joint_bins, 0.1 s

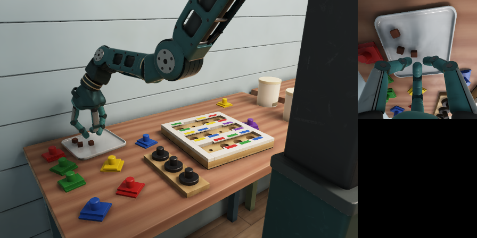R joints -23 30 61 30 -64 129, 533 246 48, -1 -1 -100, -39 -92 1, 19, tips 0 -22 152, 19 11 153, 9 -5 135. Torso joints 772. Base. Camera -286 366 411, 82 -43 -37, -46 -89 0

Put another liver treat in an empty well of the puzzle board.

127 129 124 128 131 127 33 128 128 128 128 128 128 128 128 128 128 128 128 128
